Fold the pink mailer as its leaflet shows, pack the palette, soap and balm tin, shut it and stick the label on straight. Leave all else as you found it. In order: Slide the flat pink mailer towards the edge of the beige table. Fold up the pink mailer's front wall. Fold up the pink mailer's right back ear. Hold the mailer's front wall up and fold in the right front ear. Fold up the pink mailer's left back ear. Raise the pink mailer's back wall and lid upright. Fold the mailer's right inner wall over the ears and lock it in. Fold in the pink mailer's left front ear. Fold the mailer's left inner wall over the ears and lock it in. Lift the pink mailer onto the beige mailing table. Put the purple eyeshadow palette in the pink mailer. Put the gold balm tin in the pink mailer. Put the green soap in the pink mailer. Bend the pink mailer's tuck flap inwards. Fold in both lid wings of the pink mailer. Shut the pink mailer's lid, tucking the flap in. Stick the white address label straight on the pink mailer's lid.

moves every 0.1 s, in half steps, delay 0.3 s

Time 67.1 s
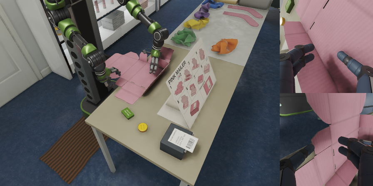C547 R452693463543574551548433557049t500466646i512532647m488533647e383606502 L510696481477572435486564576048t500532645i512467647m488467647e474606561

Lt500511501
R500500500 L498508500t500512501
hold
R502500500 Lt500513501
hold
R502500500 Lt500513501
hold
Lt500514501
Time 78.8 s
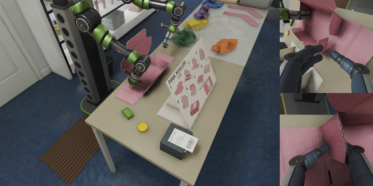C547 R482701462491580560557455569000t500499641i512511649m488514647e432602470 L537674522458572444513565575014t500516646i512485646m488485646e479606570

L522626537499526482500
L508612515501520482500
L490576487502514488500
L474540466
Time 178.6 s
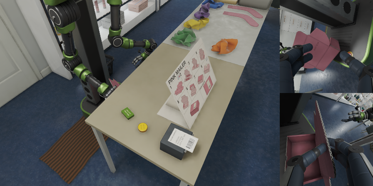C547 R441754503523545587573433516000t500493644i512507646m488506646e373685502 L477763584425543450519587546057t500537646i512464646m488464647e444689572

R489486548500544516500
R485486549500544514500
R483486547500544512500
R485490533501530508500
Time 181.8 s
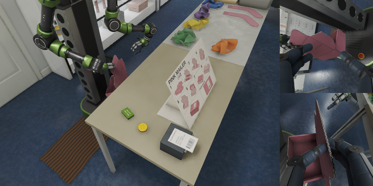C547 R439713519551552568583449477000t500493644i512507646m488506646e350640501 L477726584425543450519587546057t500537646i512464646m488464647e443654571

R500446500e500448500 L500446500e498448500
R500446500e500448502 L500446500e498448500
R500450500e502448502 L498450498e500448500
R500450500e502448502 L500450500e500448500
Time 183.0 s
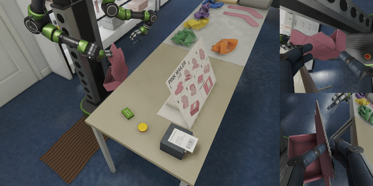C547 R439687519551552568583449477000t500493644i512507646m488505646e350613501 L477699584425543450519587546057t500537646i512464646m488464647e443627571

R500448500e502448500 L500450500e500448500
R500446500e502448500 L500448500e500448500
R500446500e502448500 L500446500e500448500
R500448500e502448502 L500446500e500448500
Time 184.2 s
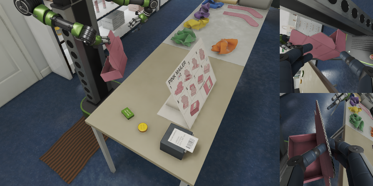C547 R439661519551552568583449477000t500493644i512507646m488505646e350587500 L477674584425543450519587546057t500537646i512464646m488464647e443601571

hold
R500492500
R510460498
R522426499
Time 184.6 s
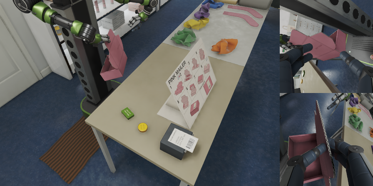C547 R439659519551552568583449477000t500493644i512507646m488505646e351584500 L477672584425543450519587546057t500537646i512464646m488464647e444598572

R532398499
R536392498
R542396494502502500500
R550404486502506498500
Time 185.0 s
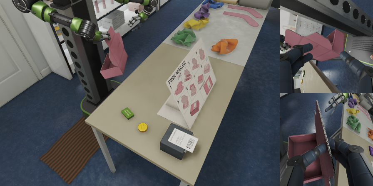C547 R441652519551552568583449477000t500493644i512507646m488505646e350584500 L477672584425543450519587546057t500537646i512464646m488464647e444598572

R565416476501512496500
R576426466501518496500
R580438457501524496500t500525485i500474484m500473483
R581446451501526494500
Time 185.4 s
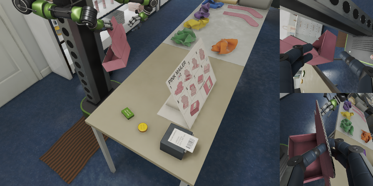C547 R448635517553552567582448476000t500493644i512507646m488505646e351585498 L477672584425543450519587546057t500537646i512464646m488464647e444598572

R576462440499524494500
R572476426499524494500
R566490415499524496500
R563498409499524496500
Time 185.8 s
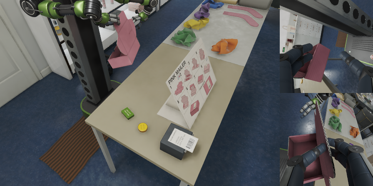C547 R462624510562551560577446465000t500493644i512507646m488505646e358589499 L477672584425543450519587546057t500537646i512464646m488464647e444598572

R562500405499524496500
R560502404499524496500
R560502404499526496500
R559502408497524496500
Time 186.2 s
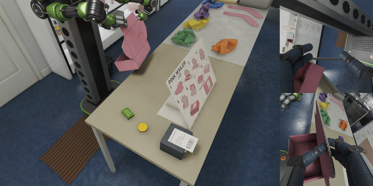C547 R474622496571549550570444455000t500493644i512507646m488505646e370593500 L477672584425543450519587546057t500537646i512464646m488464647e444598572

R558506416497522496500
R554512429500518498500
R546518446
R539522464
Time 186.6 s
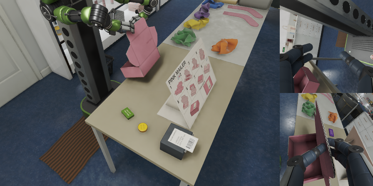C547 R486623478579548539561443446000t500493644i512507646m488505646e383597497 L477672584425543450519587546057t500537646i512464646m488464647e444598572

R534524472
R535526476500500502500
R535524476
R537520476503500504500
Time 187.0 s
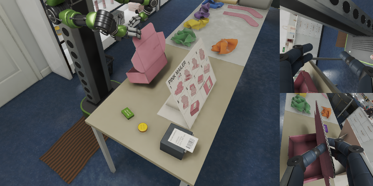C547 R493626470581547535558443442000t500493644i512507646m488505646e389598493 L477672584425543450519587546057t500537646i512464646m488464647e444598572

R537518476503502506500
R538516474505502507500
R540514474505500507500
R540514474505500507500
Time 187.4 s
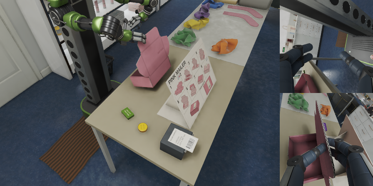C547 R499630466580548536559444442000t500493644i512507646m488505646e395599488 L477672584425543450519587546057t500537646i512464646m488464647e444598572

R539514476503500506500t500525487
R535516476503500506500
R533516477503500506500
R533516477
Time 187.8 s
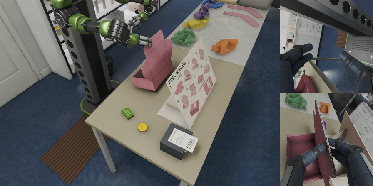C547 R507634461578551537562449440000t500493644i512507646m488505646e405599481 L477672584425543450519587546057t500537646i512464646m488464647e444598572

R533518479503500504500
R531516479503500504500
R522512486
R511504492
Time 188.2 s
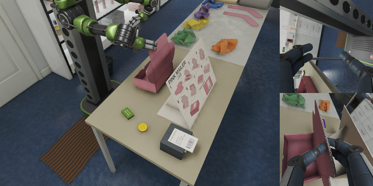C547 R512636457576552538563452439000t500492644i512507646m488505646e410598477 L477672584425543450519587546057t500537646i512464646m488464647e444598572

hold
hold
hold
hold
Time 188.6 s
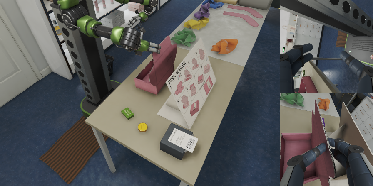C547 R516638455575553539564454439000t500492644i512507646m488505646e416597473 L477672584425543450519587546057t500537646i512464646m488464647e444598572

R500500500t500519490i500480489m500479488
R502500498t500507497i500493497m500492497
R504498497t500499500i500501500m500501500
R504498497t500498500i500502500m500502500
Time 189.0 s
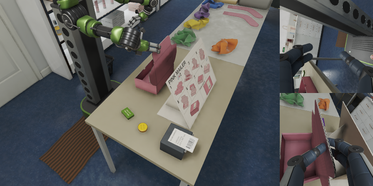C547 R516638455575553539564454439000t500492644i512507646m488505646e416597473 L477672584425543450519587546057t500537646i512464646m488464647e444598571

R504498499t500497500i500502499m500503499
R502498500t500496500i500503499m500503499
R502498498t500486500i500512499m500514499
R502498498t500483500i500517500m500517500
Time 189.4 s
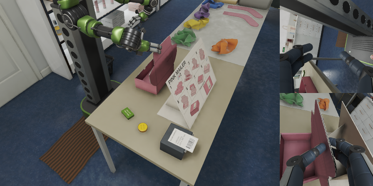C547 R517638454575553539564453439002t500490645i512510647m488508647e416597473 L477672584425543450519587546057t500537646i512464646m488464647e444598572

R502500498t500487501i500513501
hold
hold
hold
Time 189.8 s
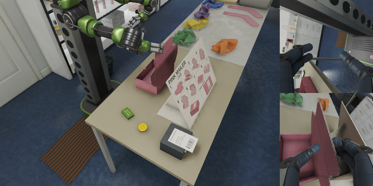C547 R518638454575553539564453439028t500476645i512523646m488521646e417597472 L477672584425543450519587546057t500537646i512464646m488464647e444598572

R480496475t500496500i500503500m500505501 L522496482507472505500t500504500i500496500m500496500
R461494447t500488500i500512500m500513501 L543492463514446510500t500510500i500490500m500490500
R442494426497500496500t500485500i500515500m500515500 L563488448521424515500i500491500m500491500
R435498423495500493500 L566488441523420519500
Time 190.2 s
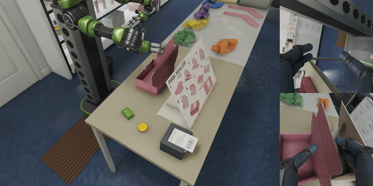C547 R518638454575553539564453439036t500473646i512527647m488526646e417597472 L477672584425543450519587546057t500537646i512464646m488464647e444598571

R432504426492500487500 L568488441521418519500
R434510427486500486500m500503500 L568488441521418519500
R448520427468488489500 L570488441519416519500
R468528424449476498500 L570488441519416521500
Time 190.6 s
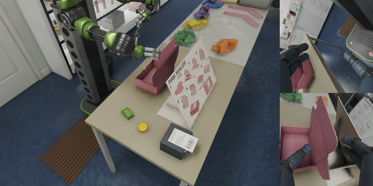C547 R509638442577552538563451440065t500459646i512540647m488540647e415597470 L488670575447545428489581558075t500547646i512455647m488455647e446598573

R483530418436464508500 L572490440518416524500
R487528413436456518500 L574490440518418524500
R486522411437450526500 L574490442516418526500
R483518414440448532500 L574488442514418526500
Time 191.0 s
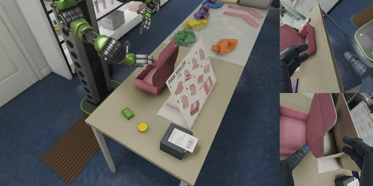C547 R501642429577554534564437456067t500457646i512542647m488542647e413597469 L501668564480550416453570553075t500547646i512455646m488455647e445598573

R483516414442446533500 L572488442512416526500
R483516414447446535500 L572488442512416526500
R484516411449444536500 L572488444510416527500
R486518411449444536500 L574488444510418527500
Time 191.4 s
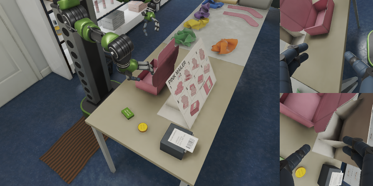C547 R498646414558576530579439500067t500457646i512542647m488542647e420594462 L514667554512558419423557529076t500547646i512455646m488455647e442598574

R488520411449442538500 L574488444506418527500
R491522412451442538500 L575488446506416525500
R491520414453442540500 L573486446504416526500
R492520420457446537500 L573486448502416526500
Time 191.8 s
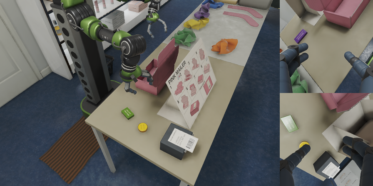C547 R495650398532592520582462543067t500457646i512542647m488542647e429589456 L528665544538567436410542491076t500547646i512455646m488455647e439597577

R496512446469462525500 L575484448500418528500
R498508474 L575484448500418528500
L575484448498418529500
L573484448496418529500
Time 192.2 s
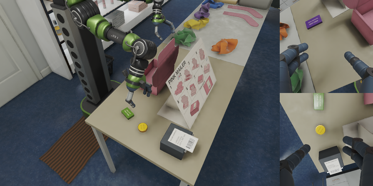C547 R493654382505600500566497575067t500457646i512542647m488542647e437585452 L542663535552578464421527445076t500547646i512455646m488455647e444598581

R498500502498500500500 L573484450492418530500
L576484452490418530500
L576484454490418530500
L576484456489420532500
